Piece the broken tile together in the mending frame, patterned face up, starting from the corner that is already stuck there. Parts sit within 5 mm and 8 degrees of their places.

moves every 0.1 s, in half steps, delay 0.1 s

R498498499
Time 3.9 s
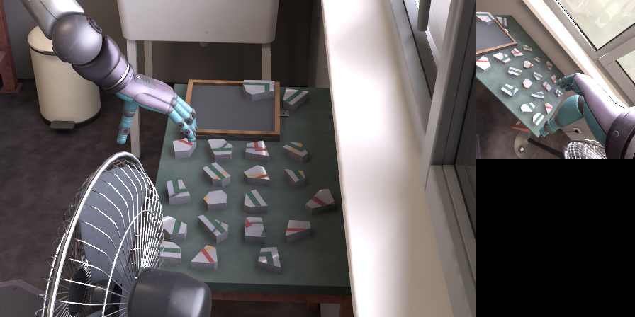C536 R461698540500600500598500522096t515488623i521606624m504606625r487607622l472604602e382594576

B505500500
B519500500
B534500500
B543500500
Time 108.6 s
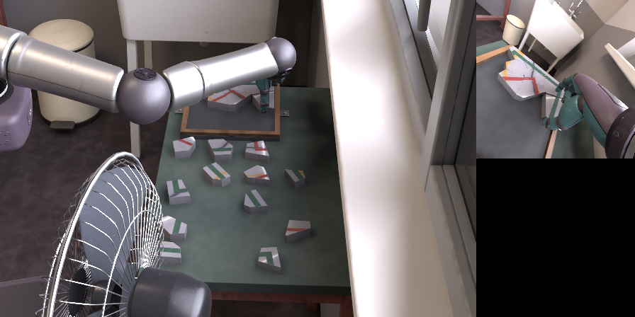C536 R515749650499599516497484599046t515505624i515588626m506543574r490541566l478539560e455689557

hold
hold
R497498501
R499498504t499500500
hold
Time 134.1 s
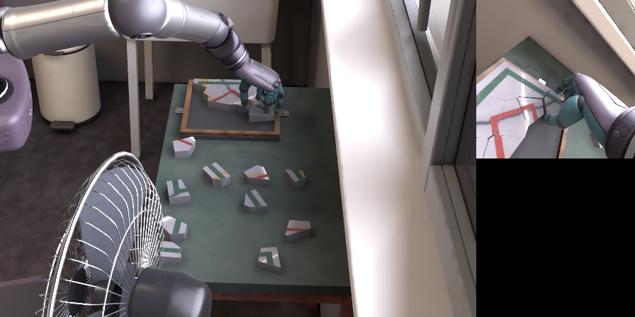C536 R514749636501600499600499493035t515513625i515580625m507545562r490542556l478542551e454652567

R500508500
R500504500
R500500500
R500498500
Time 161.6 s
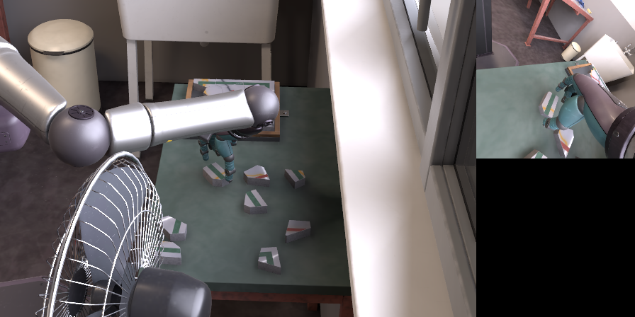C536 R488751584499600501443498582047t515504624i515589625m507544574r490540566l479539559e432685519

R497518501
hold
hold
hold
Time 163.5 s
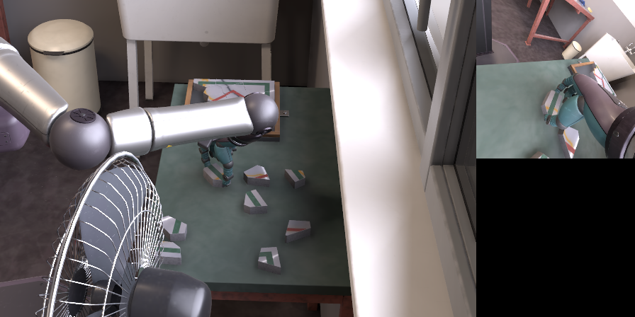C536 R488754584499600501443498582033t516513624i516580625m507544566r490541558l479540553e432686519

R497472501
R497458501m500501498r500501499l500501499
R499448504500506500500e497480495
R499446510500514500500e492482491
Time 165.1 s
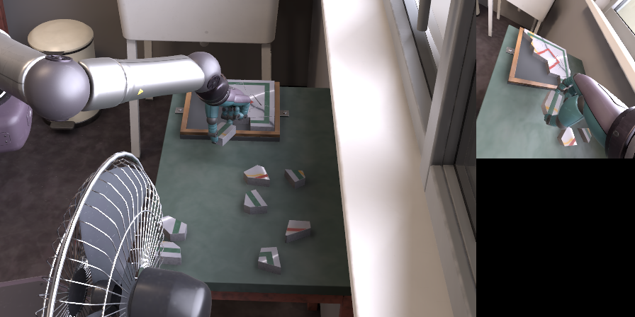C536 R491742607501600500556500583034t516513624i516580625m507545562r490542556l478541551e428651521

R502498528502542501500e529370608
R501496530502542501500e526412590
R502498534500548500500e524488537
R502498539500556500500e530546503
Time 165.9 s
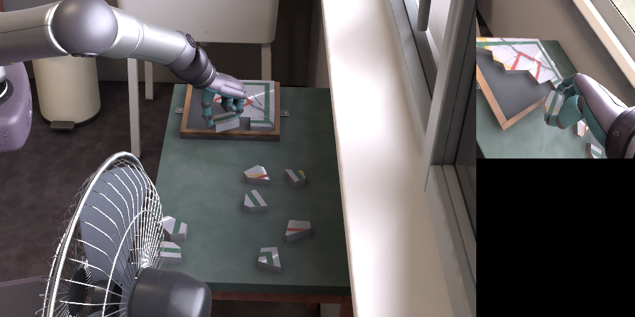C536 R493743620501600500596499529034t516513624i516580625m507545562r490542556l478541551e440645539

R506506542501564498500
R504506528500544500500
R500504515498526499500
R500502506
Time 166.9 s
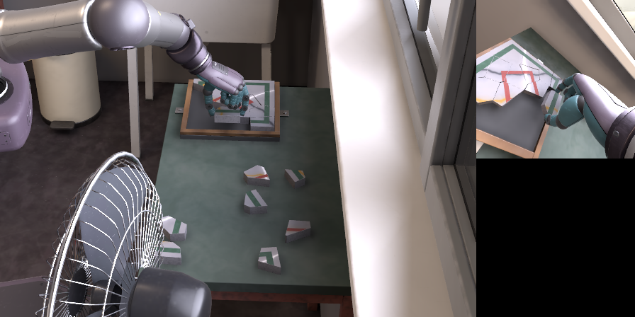C536 R494744626502600499600498497034t516513624i516580625m507545562r490542556l478541551e448648550

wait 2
R496502499
R496506501
R496510501498502499500
R496512501
R496514501
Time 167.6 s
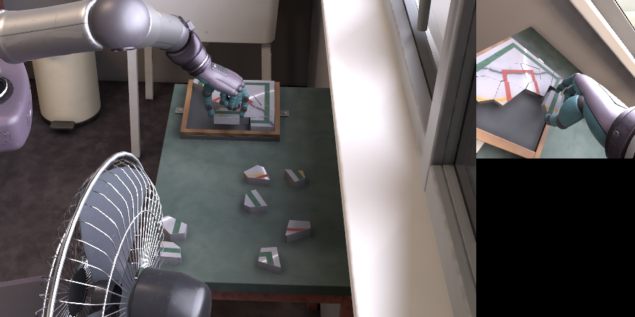C536 R494746627502600499600498496034t516513624i516580625m507545562r490542556l478541551e449649551

R496512501
R497510501
R497508501
R497510501
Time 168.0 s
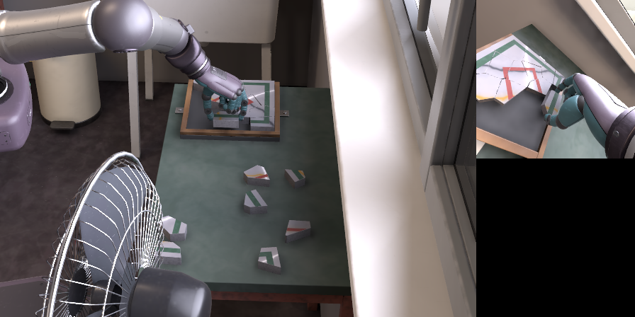C536 R493748627502600498600498496034t516513624i516580625m507545562r490542556l478541551e449650552

R498512499
R498512499
R498510499
R498508499
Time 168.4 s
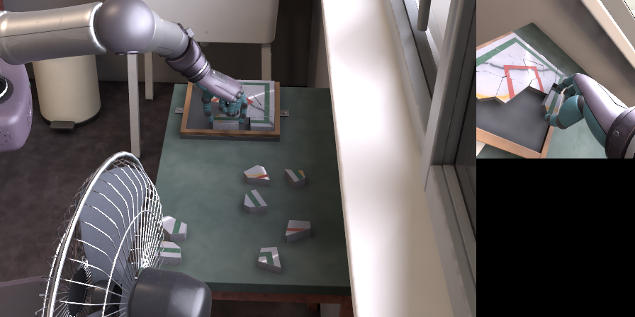C536 R493750627502600498600498496034t516513624i516580625m507545562r490542556l478541551e450652552

R498506499
hold
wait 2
R499500497501500498500t501509499i500491499
R499498497501500496500t500499500i500499500
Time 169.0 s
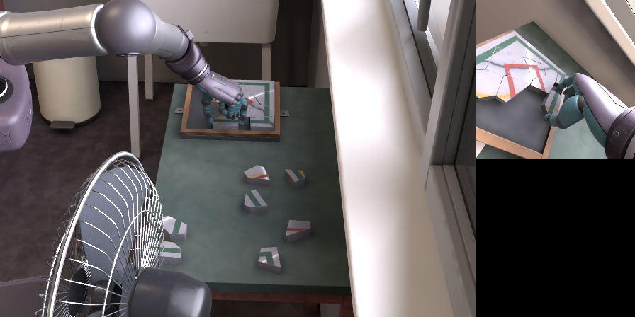C536 R493751627502600498600498496034t516513624i515580625m507545562r490542556l478541551e450653552

R496496499501500490500t500498500i500502500e501512492
R494492498502500482500t500496500i501504500
R494490500502500475500i500504500
R494488500502500475500
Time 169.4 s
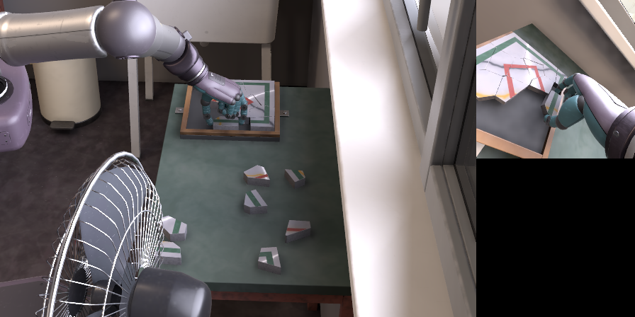C536 R493750627510599499599490496040t516509624i516584625m507545562r490542556l478541551e450654551

R494490500t500499500m500499505r500500503l500499502
R496490499501500492500m500499506r500499504l501498505
Rm500501507r500498507l500499504
R499496497t499500500m500500506
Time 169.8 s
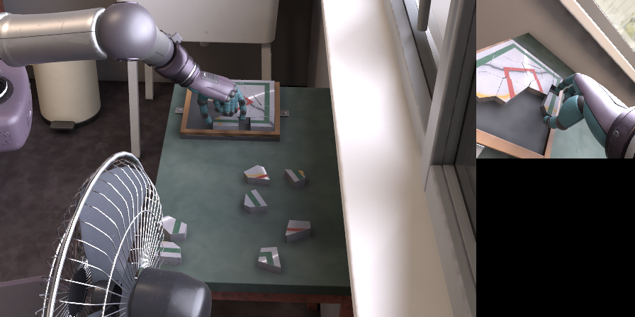C536 R493749627517598500598483496041t516508624i515585625m507544568r490541561l478540555e450654551

Rm500499505r500501503l500500502
Rr500500502
Rm500500502r500500502l501500502
hold
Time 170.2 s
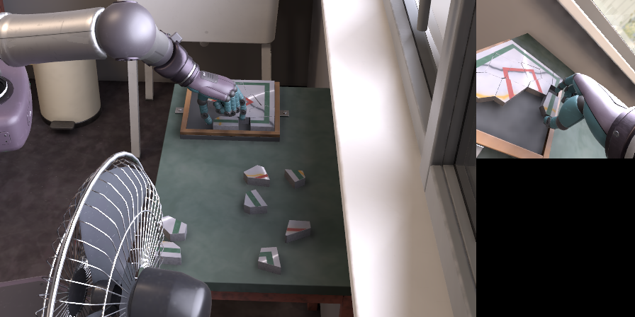C536 R493749627517598500598483496041t515508624i515585625m507543574r490541565l478540558e450654551

R501498498l501500502
R505498497
R509498497
R515500499l500499501
R518500497
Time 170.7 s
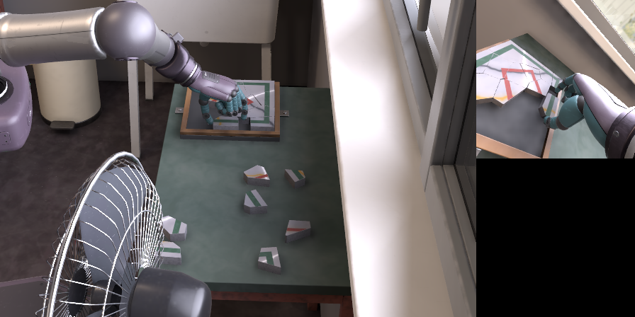C536 R495749626517598500598483496042t515508624i515585625m507544574r490541566l479539560e450654551

R519500500
R519498500
R519498500
R517498499t501501500
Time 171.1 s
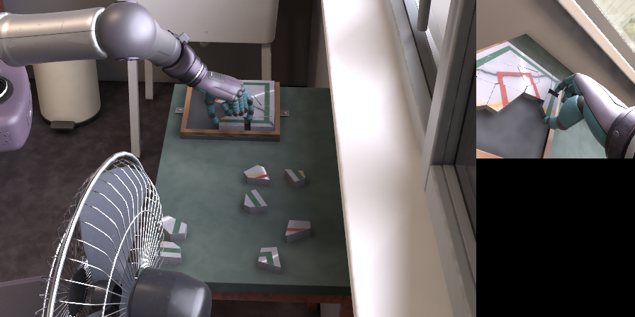C536 R498749627517598500598483496042t515508624i515585625m507544574r490541566l478539560e451654552

R515498499
R511498499t501502501
R507498498
hold
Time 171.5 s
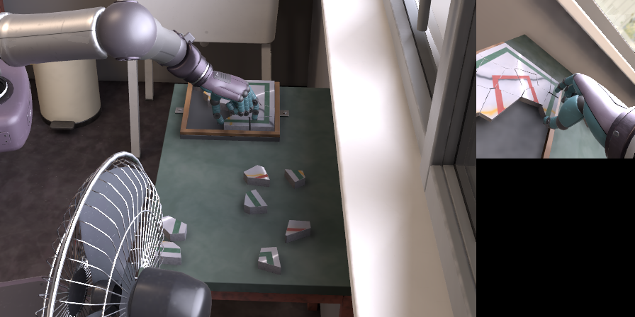C536 R500749627517598500598483496041t515508625i515585625m507544574r490541566l478539560e451654552

Rt500501500
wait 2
R498496499
R496492499
R496486501t500501499
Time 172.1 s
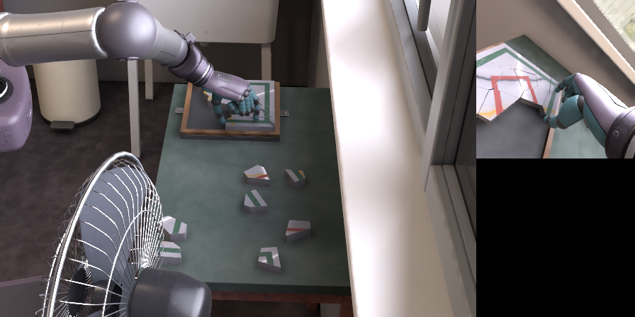C536 R500748626517598500598483496041t515509625i515585625m507544574r490541566l478539560e451654552

R496480499t500500499
R499470496
R502462488
R508462469
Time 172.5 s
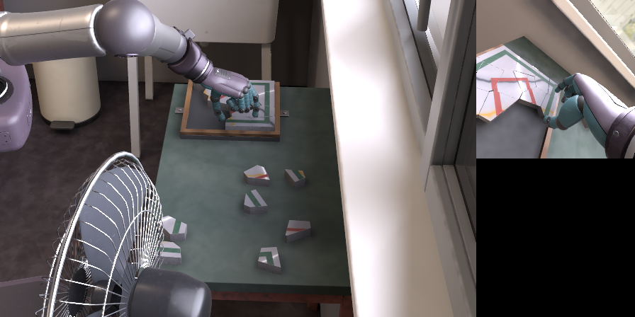C536 R500745626517598500598483496040t515509624i515585625m507544574r490541566l478539560e449651551

R516470444499500502500
R528480412499500508500e459474439
R536490388500500513500
R542496368501500517500
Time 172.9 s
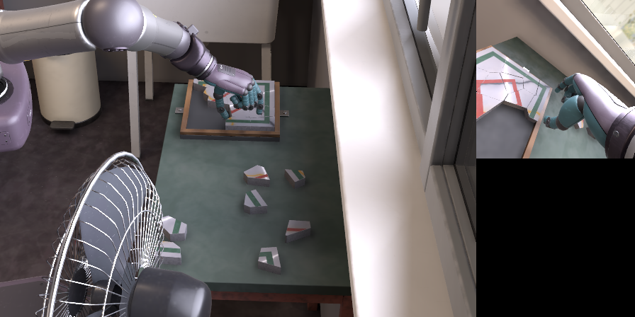C536 R503740616515599499599485496041t515509624i515585625m507544574r490541566l478539560e443646542

R545498359502500520500
R546496355501500517500e445478443
R547496353502500513500e450486446
R545498353e453494449
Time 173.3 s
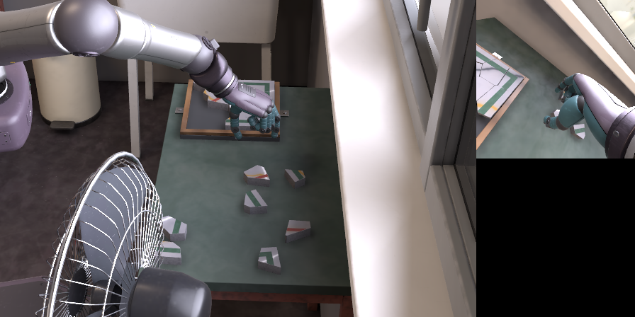C536 R511740593505600500600495496041t515509624i515585625m507544574r490541566l478539560e434642532

R543498352501500504500e458498455
R542502354e463510457
R542506356e471522459
R542516360e475534459
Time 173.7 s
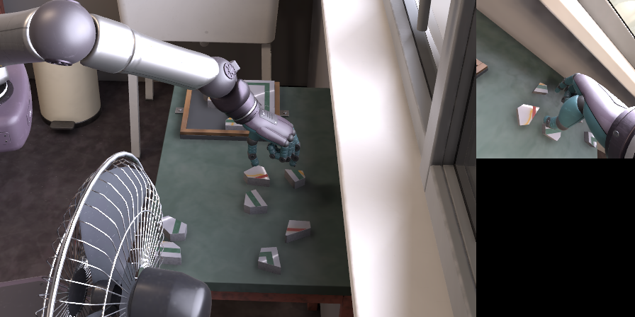C536 R519740569501600500600499496041t515509624i515585625m507544574r490541566l478539560e427643524

R541522366e482542463
R534526385e489548467
R525524407e492546472
R516520442
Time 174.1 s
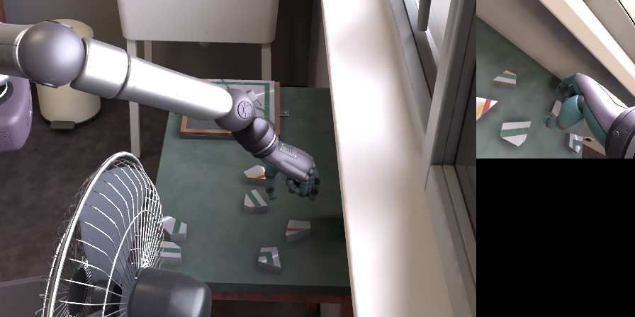C536 R526744547501600500600499496041t515509624i515585625m507544574r490541566l478539560e425650518

R508516467
R502510486
R499504496
hold
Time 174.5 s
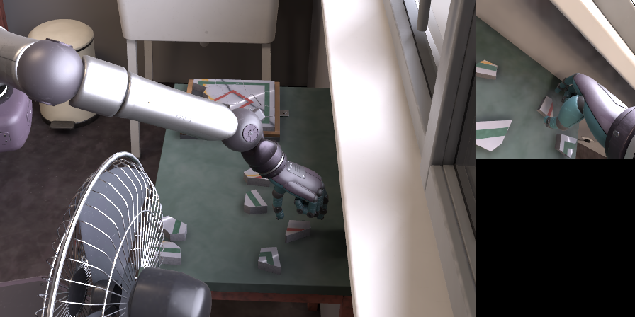C536 R528747541502600500600498496041t515509624i515585625m507544574r490541566l478539560e425653517

hold
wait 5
R499496504
hold
hold
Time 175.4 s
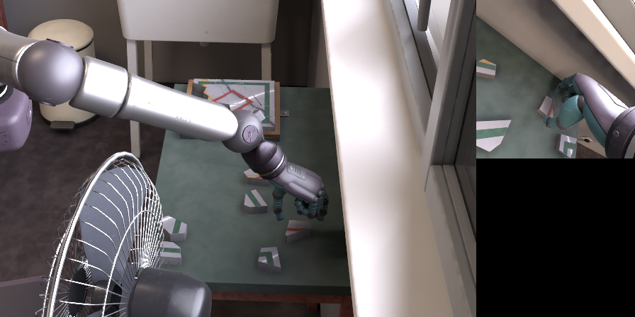C536 R528747541502600500600498496041t515509624i515585625m507544574r490541566l478539560e425653517

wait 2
R497508501t500504500i500497500
R497518503t500510500i500491500m500500498r500500499l501501498
R497530503t500504500i500496500m499500500r500499500l501500499
R497532503t500499500i500501500
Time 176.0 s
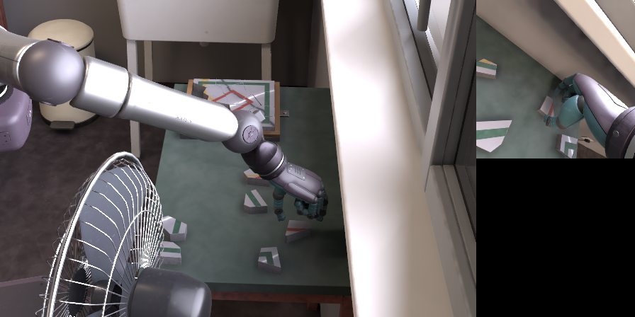C536 R528749541502600500600498496032t515515624i515579625m507544573r490541565l479539559e426654517

R497526501m500500501r500500501l500500501
R498516499
R500506500
hold
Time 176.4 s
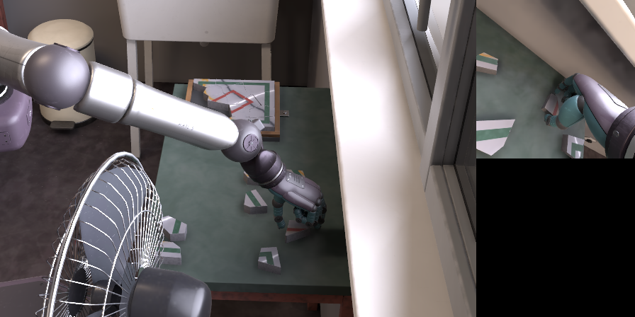C536 R528753541502600500600498496036t515512624i515582625m506544574r490540566l479539560e427656518

hold
hold
Rt500507500i500494500
Rt500503500i500498500
R497500501t500508500i500493500m500500499r500500499l500500499
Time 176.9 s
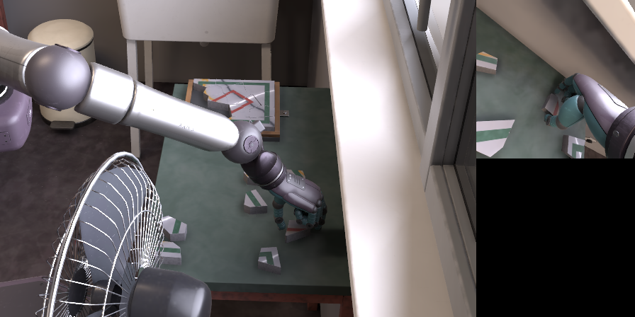C536 R528754541502600500600498496030t515516624i515579625m506544574r490540566l479539560e427656518

Rt500504500m500500501r501500500l501500500
Ri500495500r500500501
R497498501t500499500i500499500m500500501
Rt500506500i500493499m500500498r500500499l500500499
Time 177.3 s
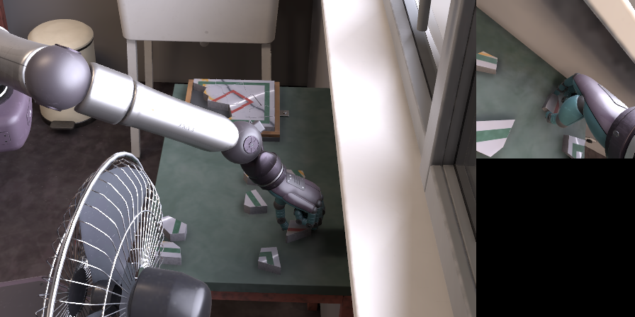C536 R528754541502600500600498496026t515518624i515575626m506544575r490540566l479539560e427656518

Rt500513498i501486497m500500497r500500497l500500497
Rt501517497i502483496m500500497
Rm500500497r500500497l501500497
Rt501518496i502483496m500500497r500500497
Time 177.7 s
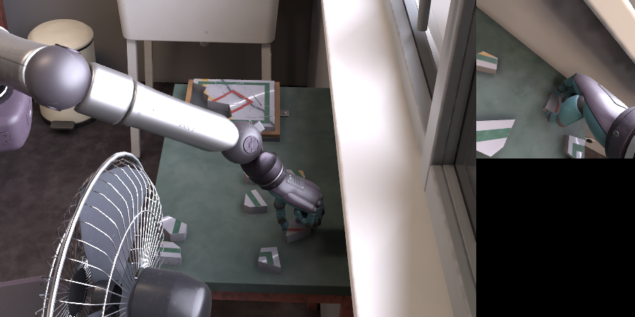C536 R528754541502600500600498496024t515520624i516573625m506544571r490540563l479539557e427656518

Rm500500497r500500497l501500498
Rm500500497r500500497l500500498
R497490501t502517497m500500497r500500497l500500498
R497480501e494494498
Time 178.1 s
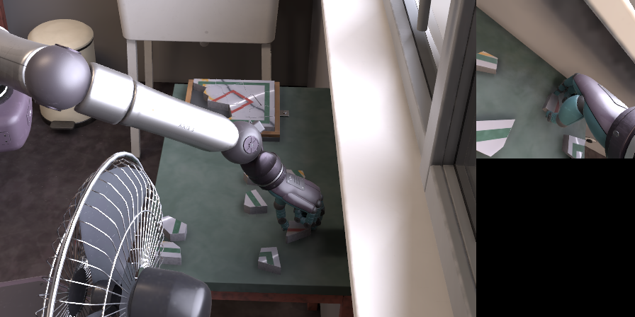C536 R528754541502600500600498496023t515520624i515573625m506544567r490540560l479539554e427656518

R497464501m500500497r500501497l500501498e489486496
R497454503501498498500e487482496
R493446515500492500500e483478495
R486448531500480500500t501517496m500501498r499501499l500501499e480480491
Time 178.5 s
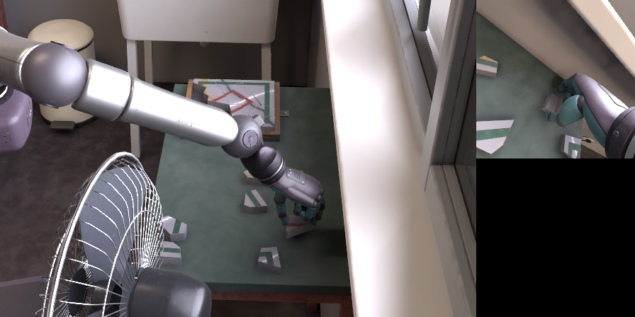C536 R528748541502600500600498497024t515520624i515573625m506544564r491541557l479540552e425653517

R475456559500462500500e476498482
R463472583500446500500e475522473
R452486611500428500500r500502499l500501500e479550468
R447494628500416500500e483574467
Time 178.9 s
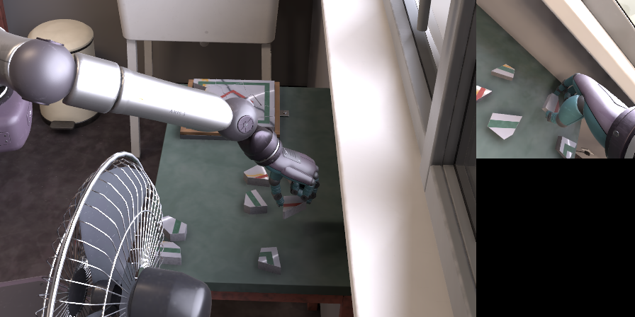C536 R524742551502600500598498519024t515520624i515573625m506545563r490542556l478541551e421654513

R443496639500406500500e495590475
R442496643500404500500e510592488
R439496644500402500500e524588503
R439498646500402500500
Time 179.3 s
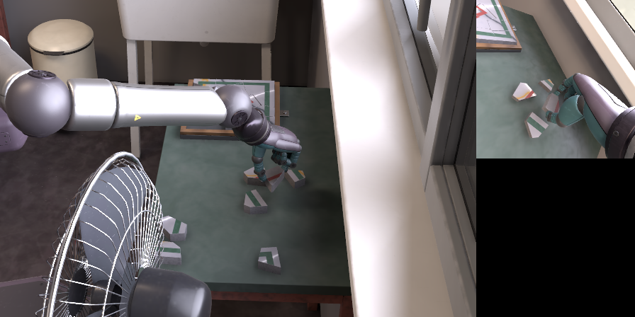C536 R514742574501600501575499566024t515520624i515573625m506545563r490543556l478542551e422668511

R439500644500402500500
R439500644502404501500e564558550
R439500644502404501500e576552566
R439498644500404500500e581544580
